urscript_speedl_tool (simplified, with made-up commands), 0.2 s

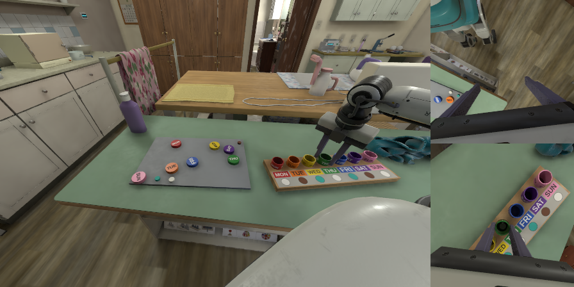R 404 379 371, 16 98 12, 61 0 -79, 39. L -392 180 39, 0 100 0, -85 0 -52, 128. Head -32 40. Camera 1363, 0 64 77, 100 0 0

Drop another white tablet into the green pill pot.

right: speedl(in_tool([0.000, 0.005, 0.014, 0.00, 0.00, 0.00]), a=5)
right: rq_move(149)
left: speedl(in_tool([0.000, 0.000, 0.000, 0.00, 0.00, 0.00]), a=5)
left: rq_move(0)
set_head([0.00, 0.00])
